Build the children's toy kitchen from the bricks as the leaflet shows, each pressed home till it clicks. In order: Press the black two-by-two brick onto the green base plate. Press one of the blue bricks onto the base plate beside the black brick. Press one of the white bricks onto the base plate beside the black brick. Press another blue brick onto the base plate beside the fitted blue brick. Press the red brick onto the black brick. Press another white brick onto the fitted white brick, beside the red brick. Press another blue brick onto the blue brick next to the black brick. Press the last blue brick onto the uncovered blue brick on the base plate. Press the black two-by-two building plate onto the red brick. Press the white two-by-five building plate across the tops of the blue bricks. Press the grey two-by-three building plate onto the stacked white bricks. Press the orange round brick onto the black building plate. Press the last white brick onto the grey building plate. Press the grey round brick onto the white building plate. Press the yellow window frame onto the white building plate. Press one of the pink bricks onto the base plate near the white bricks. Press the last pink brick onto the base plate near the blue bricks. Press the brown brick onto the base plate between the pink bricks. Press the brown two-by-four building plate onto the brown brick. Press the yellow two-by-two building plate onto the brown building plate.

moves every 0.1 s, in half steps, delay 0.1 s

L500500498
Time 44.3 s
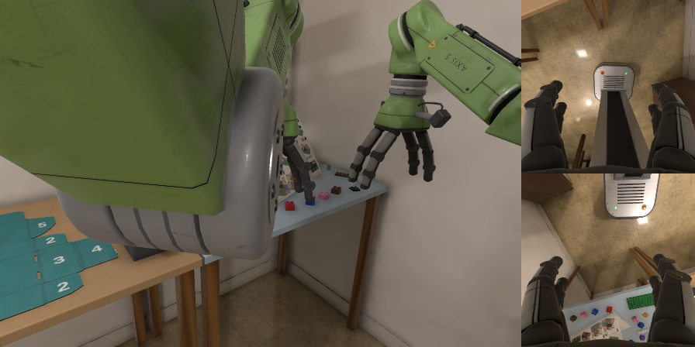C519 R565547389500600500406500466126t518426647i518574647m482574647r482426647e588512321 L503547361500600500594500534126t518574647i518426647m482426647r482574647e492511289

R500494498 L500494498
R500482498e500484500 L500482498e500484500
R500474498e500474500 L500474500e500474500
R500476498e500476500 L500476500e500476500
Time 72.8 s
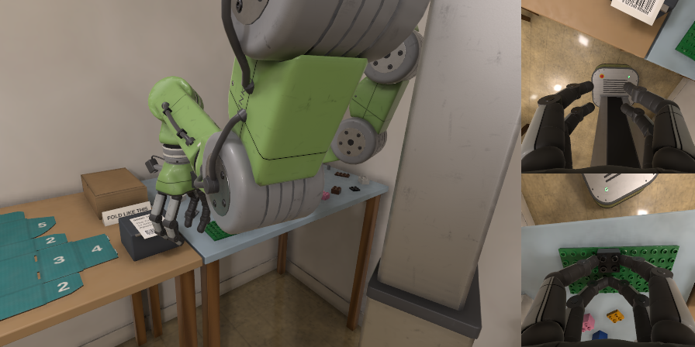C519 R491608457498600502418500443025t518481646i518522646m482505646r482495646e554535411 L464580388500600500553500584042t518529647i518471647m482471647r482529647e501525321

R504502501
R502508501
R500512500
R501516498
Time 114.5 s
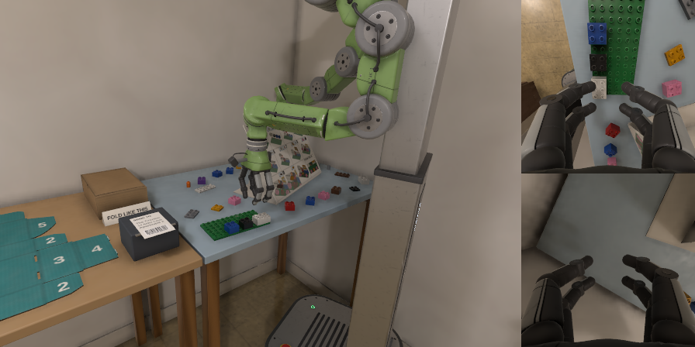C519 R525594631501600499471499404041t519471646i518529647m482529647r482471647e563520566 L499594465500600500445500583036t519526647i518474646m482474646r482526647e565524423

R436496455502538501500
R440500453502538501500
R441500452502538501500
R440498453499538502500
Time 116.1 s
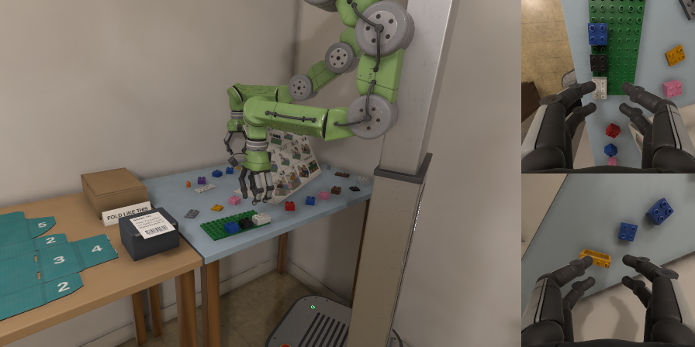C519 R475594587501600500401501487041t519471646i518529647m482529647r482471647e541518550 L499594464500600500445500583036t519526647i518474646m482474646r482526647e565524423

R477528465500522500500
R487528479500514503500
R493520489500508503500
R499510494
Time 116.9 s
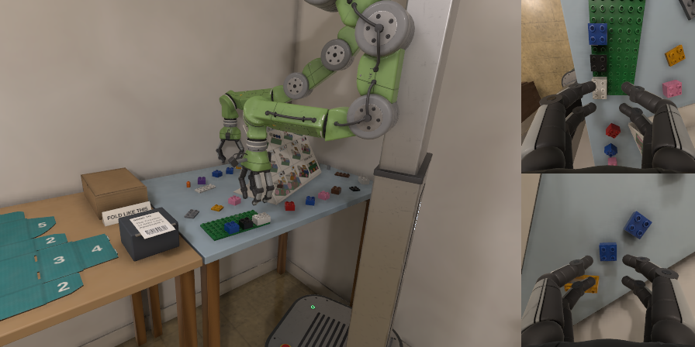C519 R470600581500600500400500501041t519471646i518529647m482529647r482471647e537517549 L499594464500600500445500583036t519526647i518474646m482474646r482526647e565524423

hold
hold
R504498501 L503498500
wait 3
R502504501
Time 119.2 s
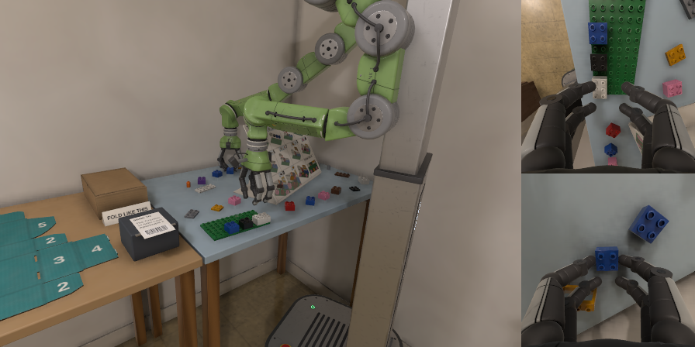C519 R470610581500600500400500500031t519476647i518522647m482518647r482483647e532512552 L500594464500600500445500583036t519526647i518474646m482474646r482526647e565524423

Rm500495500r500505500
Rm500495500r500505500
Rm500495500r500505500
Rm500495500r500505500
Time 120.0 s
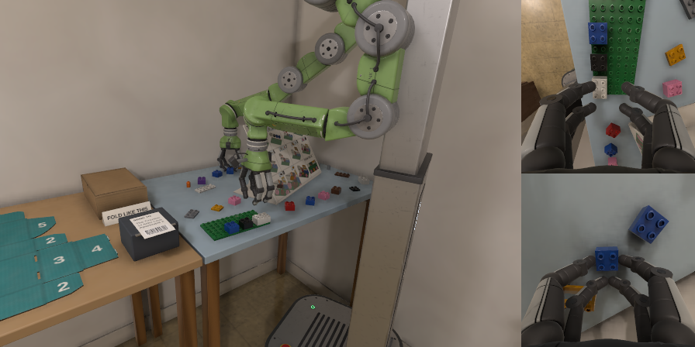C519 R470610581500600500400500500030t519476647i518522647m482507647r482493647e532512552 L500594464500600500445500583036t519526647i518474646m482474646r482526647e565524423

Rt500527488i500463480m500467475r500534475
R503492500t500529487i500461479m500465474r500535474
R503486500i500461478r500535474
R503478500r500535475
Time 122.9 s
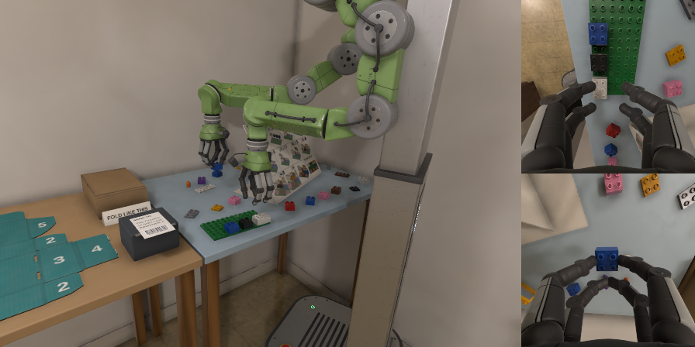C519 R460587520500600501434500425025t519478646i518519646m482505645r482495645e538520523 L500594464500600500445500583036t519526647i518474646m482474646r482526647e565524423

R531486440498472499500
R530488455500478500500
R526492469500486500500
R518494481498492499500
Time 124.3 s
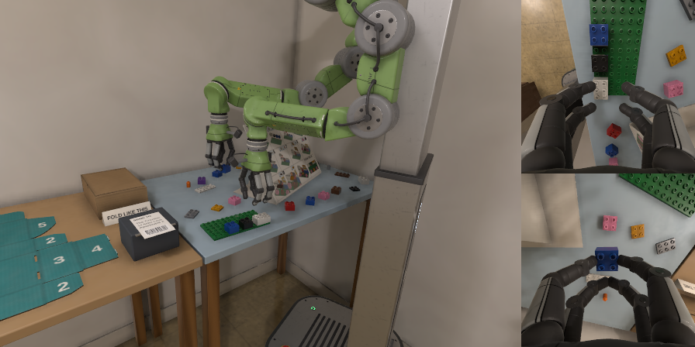C519 R468584506500600499449500414025t519478646i518519646m482505645r482495645e544522514 L500594462500600499446500584036t519526647i518474646m482474646r482526647e564524418

B475538485
B471546482
B468551480
B466553478
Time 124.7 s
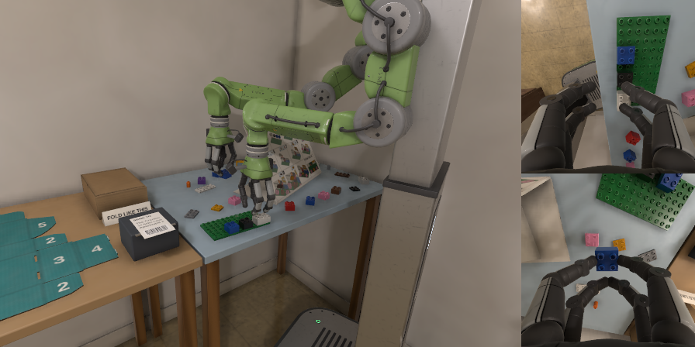C519 R470584488500600500445500417025t519478646i518519646m482505645r482495645e547522493 L500594442500600500450500587036t519526647i518474646m482474646r482526647e562524397

B465554478
B465554478
B467551479
B470547481
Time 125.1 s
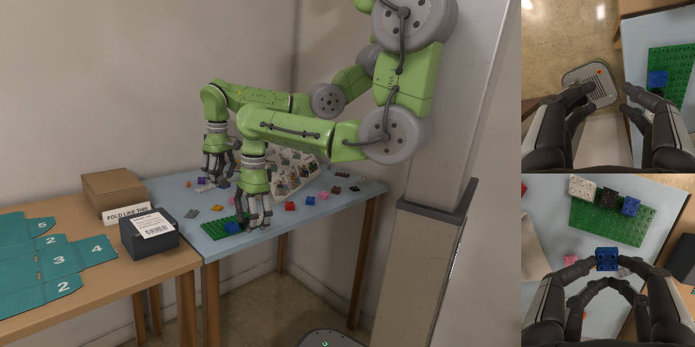C519 R471584467501600500439500421025t519478646i518519646m482505645r482495645e548522468 L497594420500600500456500590036t519526647i518474646m482474646r482526647e556524371

B474541483
Rt500528486i500462479 B479533487
B485523490
B491513494
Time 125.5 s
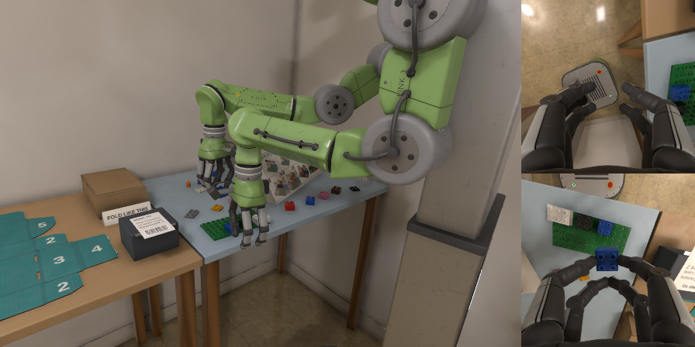C519 R471584453500600501436501423025t519479645i518520646m482505645r482495645e548522452 L495594405500600501460499592036t519526647i518474646m482474646r482526647e552524354

hold
hold
hold
hold
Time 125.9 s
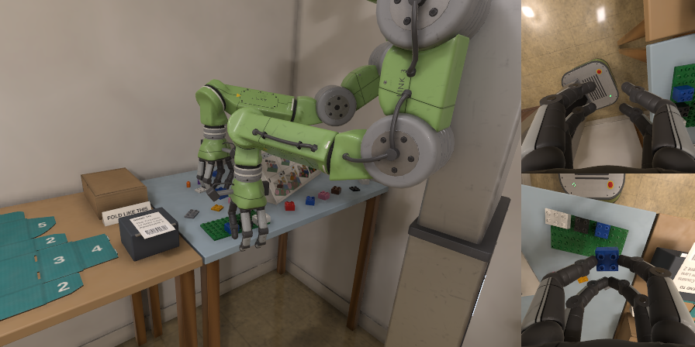C519 R471584454500600500435500424025t519479645i518520646m482505645r482495645e548522451 L495594405500600500460500592036t519526647i518474646m482474646r482526647e552524353

hold
hold
hold
hold
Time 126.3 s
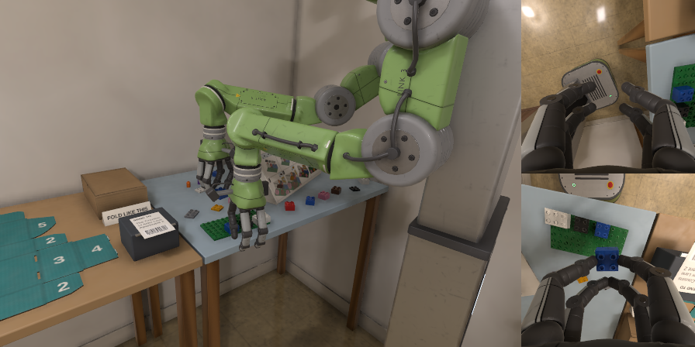C519 R471584453501600500435501424025t519479645i518520646m482505645r482495645e548522451 L495594405500600500460500592036t519526647i518474646m482474646r482526647e552524353

hold
hold
hold
hold
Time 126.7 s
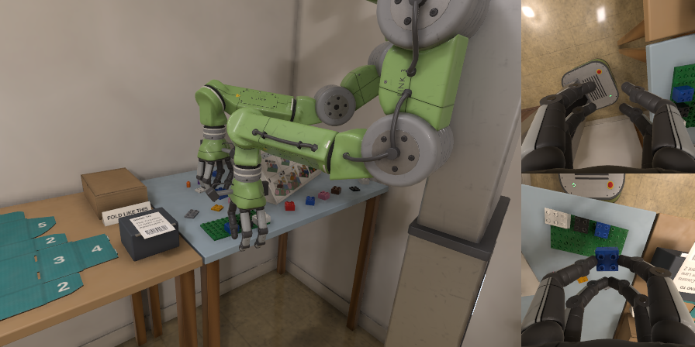C519 R471584454500600500435500424025t519479645i518520646m482505645r482495645e548522451 L495594405500600500460500592036t519526647i518474646m482474646r482526647e552524353

hold
hold
R504500498500496500500
R502502497500492500500
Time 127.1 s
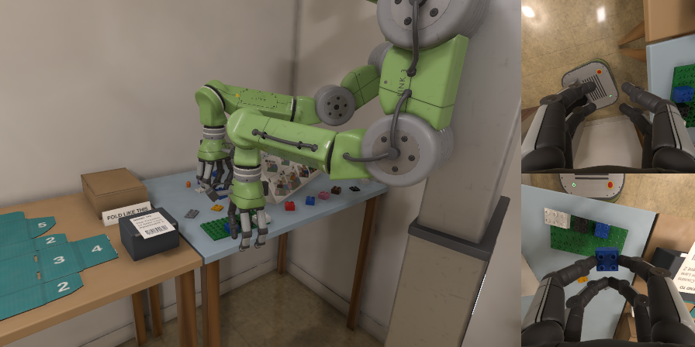C519 R471584453501600500436500423025t519479645i518520646m482505645r482495645e548522451 L495594405500600500460500592036t519526647i518474646m482474646r482526647e552524353

R503504495500488500500
R502506492500480500500
R501510489500472500500
R501512487499468502500
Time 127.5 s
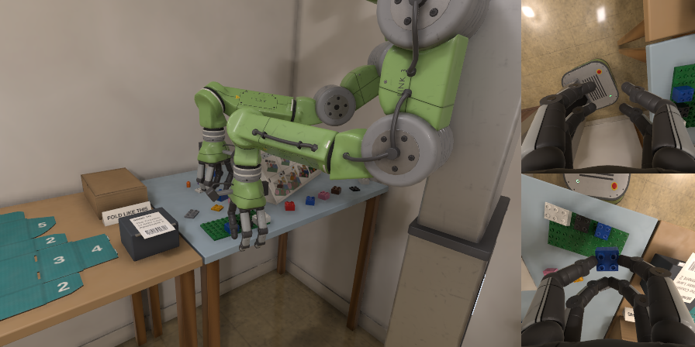C519 R471586452501600500448501414025t519479645i518520646m482505645r482495645e548522450 L495594405500600500460500592036t519526647i518474646m482474646r482526647e552524353

R500514484499464502500
R500514484500462500500
R501514487500462500500
R503516486499462502500
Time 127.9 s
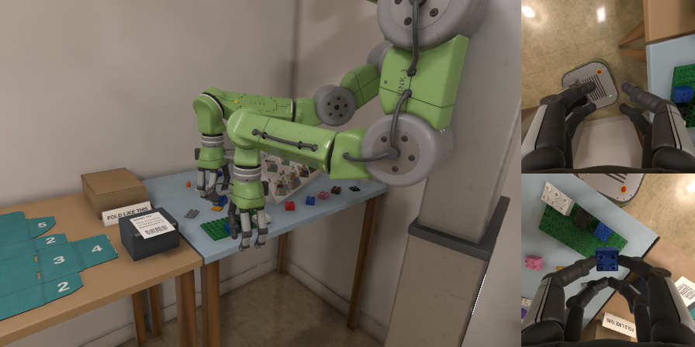C519 R471589448501600500474500403025t519479645i518520646m482505645r482495645e547522449 L495594405500600500460500592036t519526647i518474646m482474646r482526647e552524353

R502514485499462502500
R502514485500462500500
R500514484500462500500
R500514484499462502500
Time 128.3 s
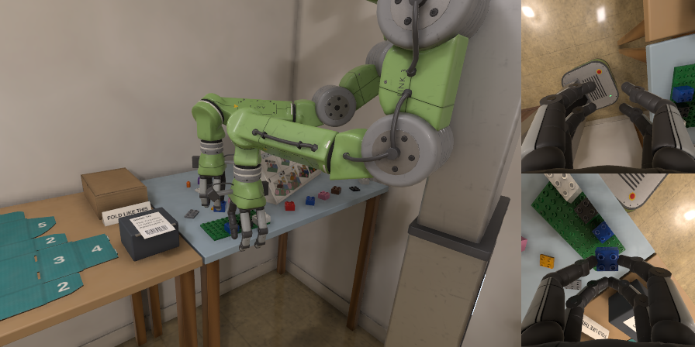C519 R470593445501600500503500400025t519479645i518520646m482505645r482495645e547522447 L495594405500600500460500592036t519526647i518474646m482474646r482526647e552524353

R499512486499464502500
R502514485500464500500
R502516485500462500500
R502516485499462502500
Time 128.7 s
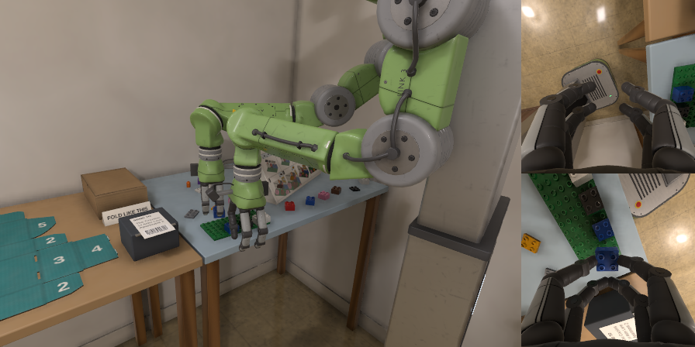C519 R470596442501600500530500405025t519479645i518520646m482505645r482495645e546522446 L495594405500600500460500592036t519526647i518474646m482474646r482526647e552524353

R501516487499464502500
R501516489500468500500
R503526490500476500500
R502534492499482502500
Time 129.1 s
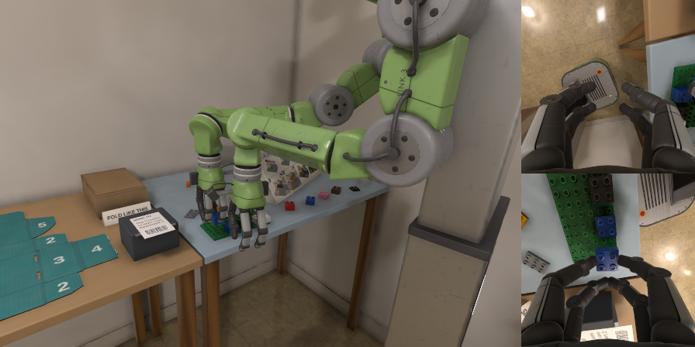C519 R470600439501600500551499414025t519479645i518520646m482505645r482495645e545522445 L495594405500600500460500592036t519526647i518474646m482474646r482526647e552524353

R502532497
R501524498
R503514499502498501500
hold
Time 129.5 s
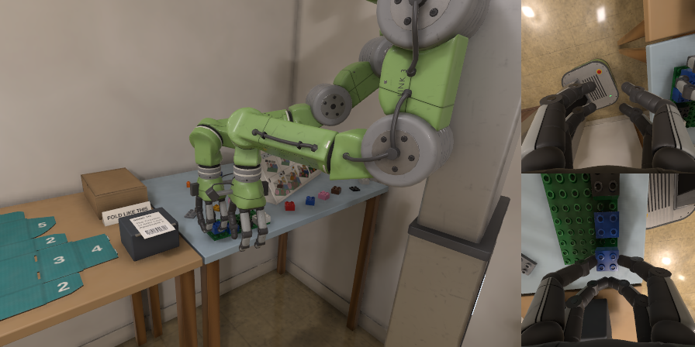C519 R470607439500600500556500417025t519479645i518520646m482505645r482495645e543521445 L495594405500600500460500592036t519526647i518474646m482474646r482526647e552524353

R503500499500500500500
R502498501
hold
hold
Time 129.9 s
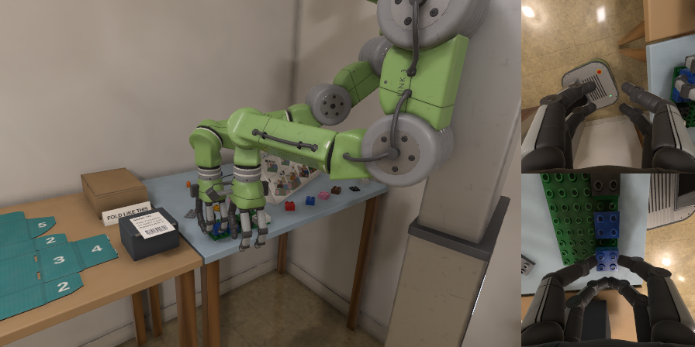C519 R470607439500600500556500417025t519479645i518520646m482505645r482495645e543521445 L495594405500600500460500592036t519526647i518474646m482474646r482526647e552524353

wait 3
R502500497
R501500494500498500500
R502500497
hold
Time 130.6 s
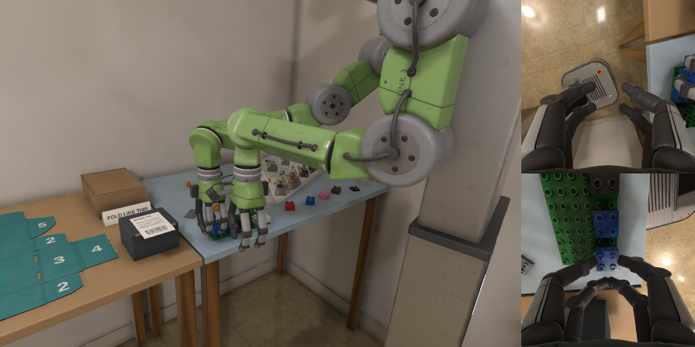C519 R469607438500600500557500418025t519479645i518520646m482505645r482495645e542521444 L495594405500600500460500592036t519526647i518474646m482474646r482526647e552524353

R502502501
R502504501
R502504501
R504504500
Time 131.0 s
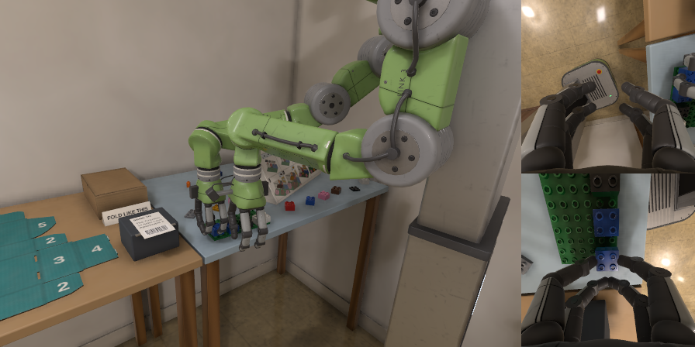C519 R469608438500600500557500418025t519479645i518520646m482505645r482495645e542521444 L495594405500600500460500592036t519526647i518474646m482474646r482526647e552524353

R503502502
hold
R502500501
R501500498
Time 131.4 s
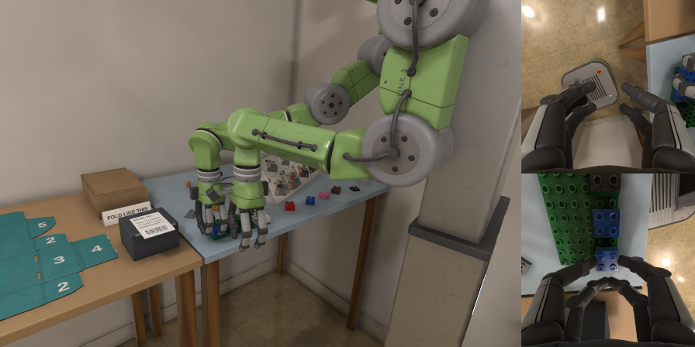C519 R469608438500600500557500418025t519479645i518520646m482505645r482495645e542520444 L495594405500600500460500592036t519526647i518474646m482474646r482526647e552524353

R502500497
R504500498
R504500500
R505502503
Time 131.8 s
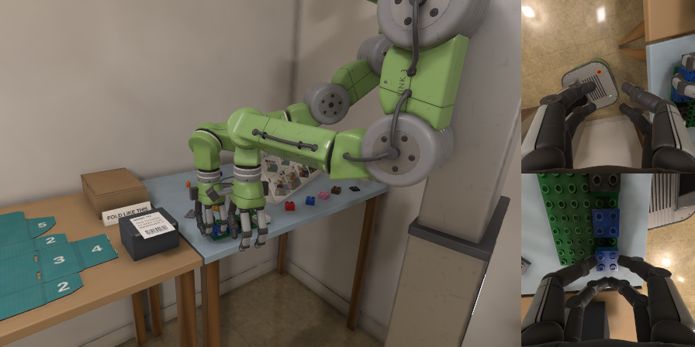C519 R469608438500600500557500418025t519479645i518520646m482505645r482495645e542521444 L495594405500600500460500592036t519526647i518474646m482474646r482526647e552524353

R503508502
R503512499
R504516500
R503518502
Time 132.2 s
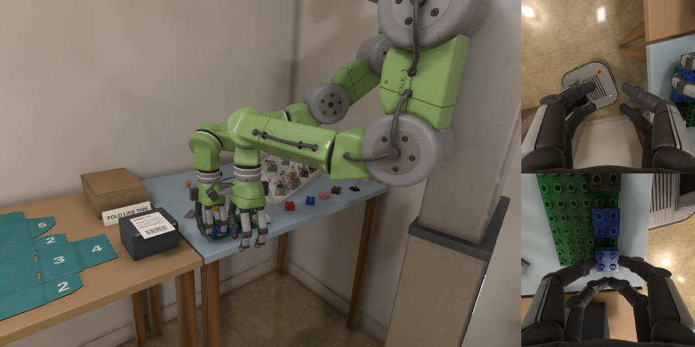C519 R469609438500600500557500418025t519479645i518520646m482505645r482495645e541520444 L495594405500600500460500592036t519526647i518474646m482474646r482526647e552524353

R504516500
R504516500
hold
hold
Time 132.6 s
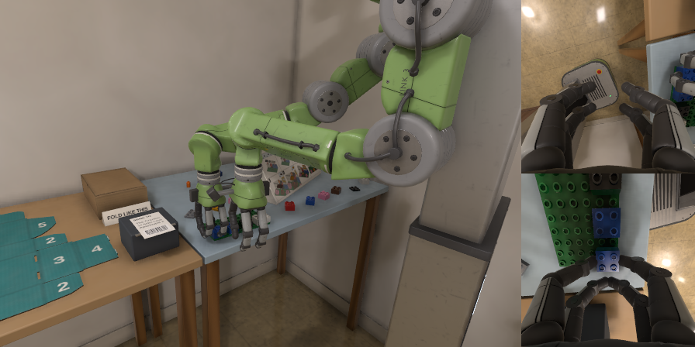C519 R469610438501600500557500418024t519480645i518520645m482505645r482495645e540519444 L496594405500600500460500592036t519526647i518474646m482474646r482526647e552524353

R504508500t500514495i500478492m500481489r500519489
R504500500t500499500i500499500m500499500r500501500
R503498499i500501500m500501500r500499500
R502498501t500499500i500501500m500501500r500499500
